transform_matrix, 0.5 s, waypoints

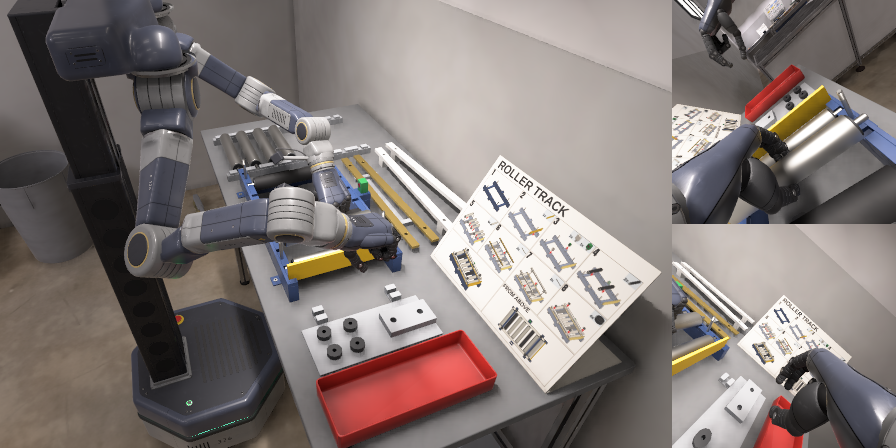R 363 -552 231, 24 5 -97, 95 17 25, 30, tips 15 24 124, 24 69 126, 6 69 125, -10 40 65, -21 39 59. L 378 -269 95, 2 -10 -99, 1 99 -10, 33, tips 16 -22 124, 24 -70 125, 6 -70 125, -10 -43 55, -22 -42 51. Base. Camera 81 -1111 794, 28 74 -61, 93 -36 -1
right matrix: -0.181 0.952 0.245 0.363 0.983 0.175 0.049 -0.552 0.004 0.250 -0.968 0.231; gripper: 0.030; thumb: 0.015 0.024 0.124; index: 0.024 0.069 0.126; middle: 0.006 0.069 0.125; ring: -0.010 0.040 0.065; little: -0.021 0.039 0.059
left matrix: -1.000 0.011 0.016 0.378 0.009 0.995 -0.100 -0.269 -0.017 -0.100 -0.995 0.095; gripper: 0.033; thumb: 0.016 -0.022 0.124; index: 0.024 -0.070 0.125; middle: 0.006 -0.070 0.125; ring: -0.010 -0.043 0.055; little: -0.022 -0.042 0.051
base: 0.000 0.000 0.000

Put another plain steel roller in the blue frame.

right matrix: -0.183 0.952 0.245 0.363 0.983 0.177 0.047 -0.551 0.001 0.250 -0.968 0.232; middle: 0.007 0.069 0.125; little: -0.021 0.040 0.058
left matrix: -1.000 0.010 0.017 0.378 0.008 0.995 -0.102 -0.269 -0.018 -0.101 -0.995 0.061; gripper: 0.019; thumb: 0.018 -0.049 0.116; index: 0.022 -0.057 0.122; middle: 0.006 -0.057 0.121; ring: -0.011 -0.042 0.056; little: -0.022 -0.042 0.050
base: 0.000 0.000 0.001
